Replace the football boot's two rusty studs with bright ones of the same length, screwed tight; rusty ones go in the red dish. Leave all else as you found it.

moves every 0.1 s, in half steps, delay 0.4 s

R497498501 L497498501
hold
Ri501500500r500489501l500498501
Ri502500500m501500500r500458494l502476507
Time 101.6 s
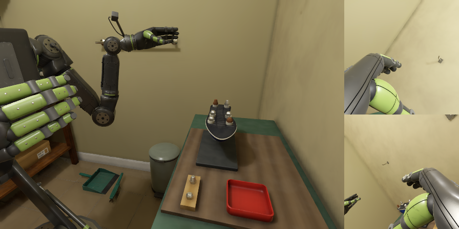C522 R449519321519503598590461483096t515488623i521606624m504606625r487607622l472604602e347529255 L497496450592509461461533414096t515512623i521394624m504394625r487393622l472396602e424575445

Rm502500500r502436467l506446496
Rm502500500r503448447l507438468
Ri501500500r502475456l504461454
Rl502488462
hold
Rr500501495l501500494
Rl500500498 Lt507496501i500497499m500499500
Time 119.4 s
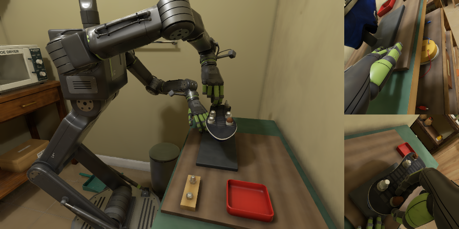C522 R540557427499600500509500400024t515527624i524566625m506567625r490540566l479539560e502486390 L527599455505599486474514596031t556396574i526359600m505341595r482352594l460377585e471568540

R500498496500486500500t500494502m500499502r500500501l500500501 Lm499514515r500507508
R500498496500476500500t500496501m500496501 Lm499513514r500508508
R499498497500464500500t502516495i499492498m500493497r500500499l500500499 Lm499514514r500508508
R499498497500450500500t500506500i500496500m500497500r500500499l501500500e491480473 Lm499513514
R500498496500426500500r500500501 Lm499513514r501507508
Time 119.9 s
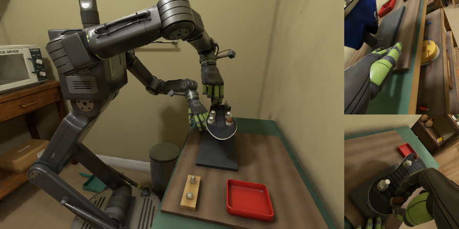C522 R540557427499600500515500401017t515531624i524565625m506560625r490540566l479539560e502486389 L527598455505599486474515595031t556396574i526359600m505343597r482354596l460377585e471568540

R502498494500410500500t501512496i499494498m500494498r500500499l500500499 Lr501507508
R500498496502422501500t504530485i498486494m499486492r500500497l500500498e480484439 Lm499515515
R499498497503446499500t504535481i497483493m499484491 Lm499516516
R501498498501472498500t501526487i498486494m500493496r500500497l501501497
Rt500528486i497481493m500502502r500500497 Lm500516516
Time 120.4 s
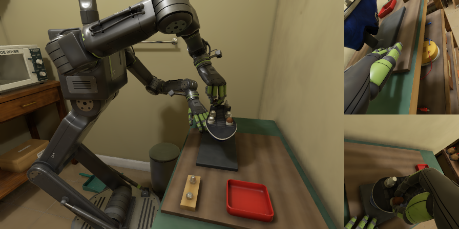C522 R540557426499600499566500425009t516534625i524562625m506555625r490540566l479539559e499482378 L527598454506599486475515595030t556396574i526359600m504344599r482355597l460377585e471567540

Rt500528486m500499500l501501498 Lm500517516r502506506
Rt500531485i497477492m500495498r500500497l500500498
Rt500523490i498483494m500496498 Lm500517516
R504496500500504500500t500508497i500494498m500501500r500501500l500500501 Lm500517516
R506496500500510500500t500499500i500501500m500504502r500500502 Lm500518517
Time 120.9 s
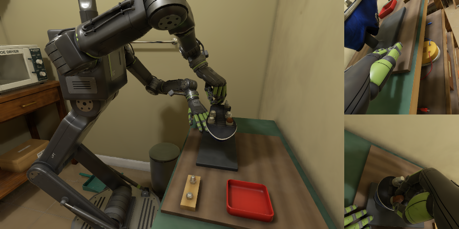C522 R540557426500600499584500445001t518538623i523564625m505543619r490540561l479540555e496480372 L527598454506599485474516595030t556396574i526359600m504345600r482356598l460377585e471568540

R506494502502528501500t500497500i500504500m500506502 Lr501505505
R504492501502550501500t501497499i500506500m500507501
R502490501500580500500t500493500i501507500m501520504r500500502l500500502e517508559 Lr501504504
R504490501500604500500t499492500i501502500m502525506l500499502e519514577 Lm499519517
R501494503499616502500t498493501i501497500m502525506r500500502l500499503e519526577
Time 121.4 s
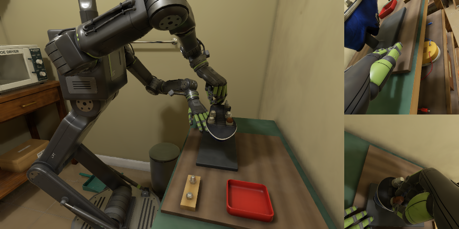C522 R540556426499600500578500437005t517534624i523565625m505544619r490540561l479540556e497480375 L527598454506599485474516595029t556396574i526359600m504346601r482356599l460377585e471568540

R497502501499618502500t498497501m501511503r500500502l500500502 Lr501503504
R498506499498616499500t499500501m500500501r500500502l500500502e511532562
R500510500498606499500m500495500 Lm499520518
R500504500500564500500r500500501 Lr501503503
R499502497502522501500m500498500
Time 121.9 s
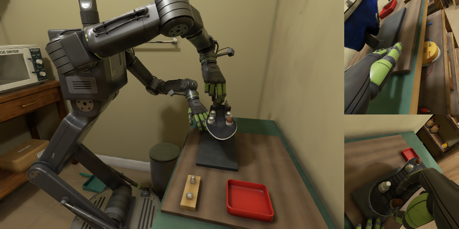C522 R541555427499600500496500400029t515526624i524567625m507572625r490540564l479539559e502486392 L527598454506599485474516595029t556396574i526359600m505346601r482356598l460377585e471568540

hold
R499498497500500500500 Lm499521518
Lm499521519
hold
hold
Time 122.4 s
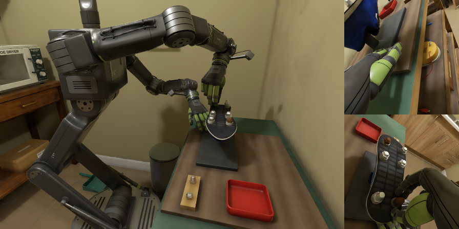C522 R541557427499600500448500415025t515527625i524566625m507567625r490540566l478539560e503491398 L527598454506599485475516595029t556396574i526359600m505346601r483356598l460377585e471568540

Lm499522519r501502502
R496498499500498500500
R494498500500496500500
R496496500501484498500 Lm499523519
R496494499500464500500e492470497
R497496497500446500500 Li500500499m499523519
R498498495500434500500 Lr501501501
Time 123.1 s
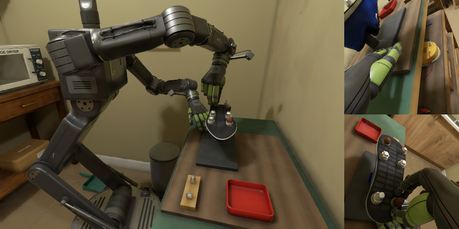C522 R541556427499600500448499414025t515527625i524566625m507567625r490540566l478539560e503491398 L527598454506599485474516595029t556396574i526359600m504346601r482356598l460377585e471568540

R500500496500434500500e490470475
R499502497500444500500 Li501496495m499523520
R499502497500462500500
hold
Lr501501501
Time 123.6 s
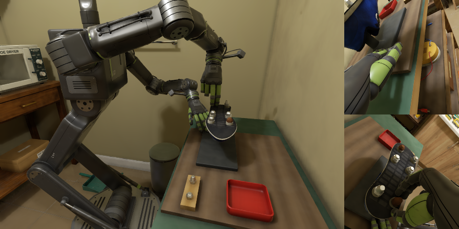C522 R540556427499600500490499400025t515527625i524566625m507567625r490540566l478539560e501483394 L527598454506599485474516595028t556396574i526361602m504346601r482356598l460377585e471568540

Lm500524520
Li500497496
R498498499500500500500t500506499i500490500m500490500
R498498499500498500500 Lm499525521
Rt500505500i500495500m500495500
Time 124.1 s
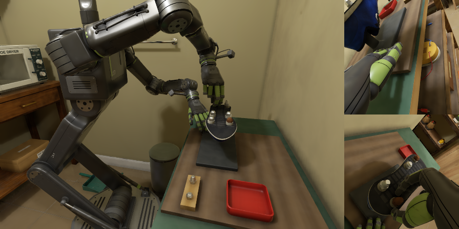C522 R540557427499600499513500401025t515527625i524566625m507567625r490540566l478539560e500481392 L527598454506599485474516595029t556396574i527359601m504346601r483356598l460377585e471567540

R498500499500498500500t500503500i499500499m500497500 Lr500501502
R498500499500492500500t500506498i499494498m500496498
R498500499500482500500t502523490i497484494m499488494r500501498l501500498 Lr500500501
R499498497501470498500t505537481i496476490m498482489r500500497 Lm499525521
R499498497501456498500t504529487i496481493m499487494l501500497 Lr500502502
R501498498502438501500t506529487i495480492m498487494r500500497l501500497 Lr501503504
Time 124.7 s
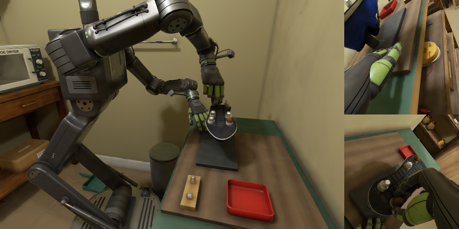C522 R540557427499600499515499401014t515532624i524562626m507559625r490540566l478539560e500481391 L527598454506599485474516595029t556396574i526359601m504346601r483356598l460377585e471567540

R504496500502414501500t507530485i492479491m497488494r500500497e488496429 Lm500526521r501503503
R505498498500414500500t506531484i494474489m499491495l500500498 Lr501501501
R503498497501432498500t505528487i497476491m501496498r499500497l500500498 Lr501499499
R501498496500460500500t504525489i503477492m501499500l500500498 Lr501500500
R503500499502482501500t500521492i501479493m500502502r500501497l500501498 Lr501499498
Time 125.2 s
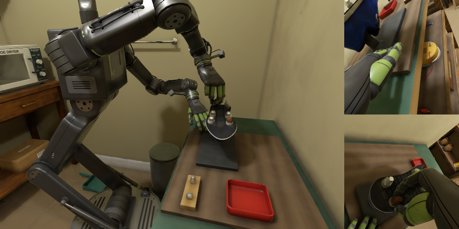C522 R540557426499600499548500412002t514538622i525561626m506548621r491540562l479539557e499479385 L527597454506599485474516595029t556396574i526359601m504346602r482356599l460377585e471567540

Rt498515495i502482494m500506504l500501498 Lr500499498
Rt497510497i499486496m500507504r500501498l500501498
Rt499505498i498489496m501508504r499501499 Lm501526520r499500500
R500500504500502500500t501503499i499495499m500501501
R502500507500504500500t503501500i500501500m500495497r500500501l500500501
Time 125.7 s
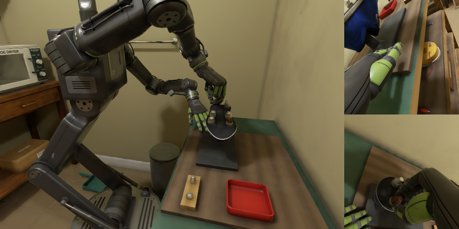C522 R540556425500600499585500448000t516537623i525561627m505542619r490540558l479540553e496479372 L527597454506599485474516595029t556396574i526359601m504347602r483355598l460377585e471567540

R502498507502516501500t503499500i500503500m500497497
R500496506502536501500t503497500i500505500m500500498 Lm501526521
R500492504500562500500t503491500i500510499m500514501r500500502l500500502e514502554
R502490505500586500500t502490500i499507499m501520504r500498503l501499504e517506570
R503490503500602500500i499503499m500524505r500499506l500500503e518518573 Lm501525521
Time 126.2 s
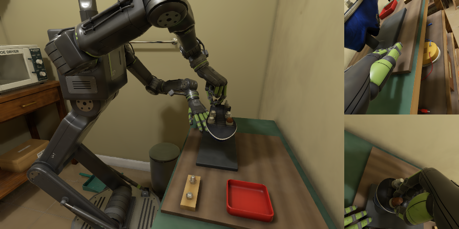C522 R541556426500600499584500446004t512535624i525560627m506547621r490541557l478541552e496479373 L527597454506599485474516595028t556396574i526359600m504347602r482355597l460377585e471567540

R501496503500606500500t500499501i499499500m500520505l500500503e518528568
R500502500500606500500m500506503l500500502 Lm500526522
R498506499499606502500m500497501r500500502e514540554
R496508499499590502500m500493500r500500502l500500501 Lm500527522
R498506499500566500500l500500501 Lm500526522
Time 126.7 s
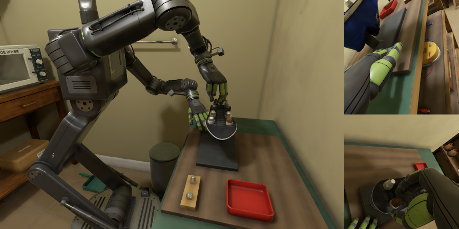C522 R541555427500600500529500404029t515524624i524569625m506568624r490540562l478540556e501483389 L527598454505599485474516595029t556396574i526359600m505346601r482355597l460377585e471568540

R499504497500540500500
hold
R499500497500502500500l501499501 Lm500526521
Lm500525521
hold
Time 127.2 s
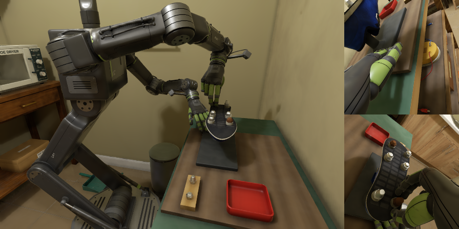C522 R541556427499600500450499413026t515526625i524567626m506567626r490540566l478540558e503491398 L527598454505599485474516595029t556396574i526359600m505346601r482355597l460377585e471568540

Lm500526521
Rt500506500i500494500m500494500 Lm500525520
hold
R499498497501498498500t500506500i500493500m500494500
Rt500502499i500498499m500499499 Lm500526520
R500498500500496500500t500506498i499496498m500497498
R500498500500486500500t501512497i499494498m500494498r500500497l500500498
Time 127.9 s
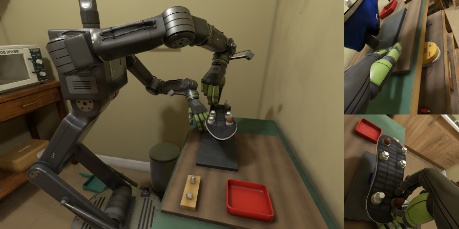C522 R541557427499600499448499415018t515530625i524563626m506562626r490540566l479539559e503492398 L527598454506599485474516595029t556396574i526359600m505346601r482355597l460377585e471568540

R498498499500474500500t501512496i499493498m500494498l501500497e496482499
R499498497500452500500t500511497r500500497e491464495 Lm500526521
R499498497500430500500m500494498r500500497l501501497
R497498497500408500500r500500497 Lm500527521
R497498497500392500500t500511496i499494498l500500498
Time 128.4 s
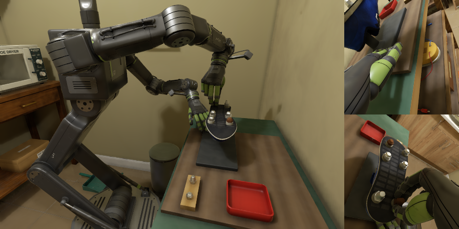C522 R541557427500600500458499409010t516534624i524560625m506560625r490540564l479539558e503490398 L527598454505599485474516595029t556396574i526359600m504347601r482355597l460377585e471568540

R499498497500386500500t500513496m500494497r500500497l500500498 Lm500527522
R499498497500386500500t500514495i499493498l500500498
R501498498502384501500t499516495i498492498m500494497r500501497l500501498e473480411 Lm500527522
R503498499502384501500t497515494i498491497l500501498
R504496500503384499500t496514495m501497498e464500400
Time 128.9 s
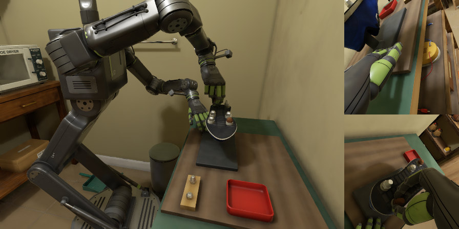C522 R541557427499600499544500410010t517534624i524559625m506559625r490540560l479540554e499480386 L527598454505599485474516595029t556396574i526359600m504346601r482355597l460377585e471567540

R503498499501388498500t496511496i498491497m501497499r499501499l500501499 Lm501526521
R502498501501396498500t495509497i498492497m501499499 Lm501526521
R501496503500406500500t495511497r499502499e468514437
R500496504502416501500t494508497i498493498m501503501
R501498503500428500500t495509497i497490497
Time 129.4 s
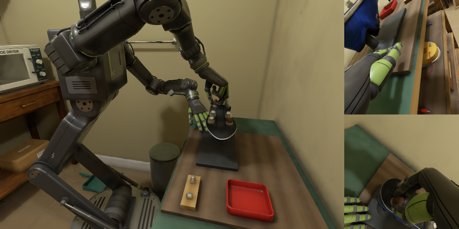C522 R541557426499600499600501496008t518535624i525561626m505555624r490541557l479541551e491478360 L527597454506599485474516595029t556396574i526359600m504347602r482355597l460377585e471567540

R501498503501436498500t497510497i497489497m501501501r500501499
R500498504501438498500t498512495i497488496
R499498502500436500500t498508497i498492497m501503501e506560479
R499498502500434500500i498493498
R499498502500432500500t498509497m501502501
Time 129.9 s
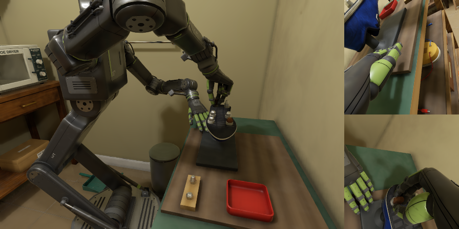C522 R541557426500600499575501566007t516536624i525561626m506555623r490542556l478542551e485483349 L527597454506599485474516595029t556396574i526359600m504347602r482355597l460377585e471568540

R497496501500428500500t498508498i497491497m501503502
R497498501500416500500t498510497i497489496m500501501 Li500500499
R497498503500404500500t498507498i498491497m500502501e544536559
R497498503500392500500 Lm500526521
R497498503500386500500m501502501e552518602 Li501496495
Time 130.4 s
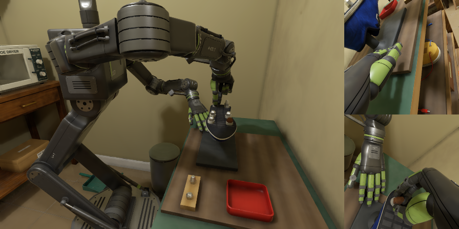C522 R541556426499600500522501597008t516536624i525562626m506556624r490543556l478542551e489499347 L527597454506599485474516595029t556396574i526359600m505347602r482355597l460377585e471567540

R497500501498384499500t499508497i497489496
R496500500498382499500e537496625
R496500500498396499500i497492497
R496498499498410499500t500511497i497490497 Li500497496m499526521
R497498497498418499500t501514495i497489496m501501500e505476579
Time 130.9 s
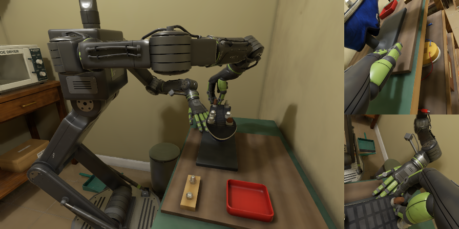C522 R542556426499600500438499579008t515536624i525561626m505556624r490543556l478542551e499506363 L527598454506599484474516595028t556396574i526360602m505347602r482355597l460377585e471568540

R497498497496424499500e500454570
R497498497497430497500i498490497m501501501e498454557
R498498495499456497500t501513496m500502501
R498498495498484499500
R498498495496496499500
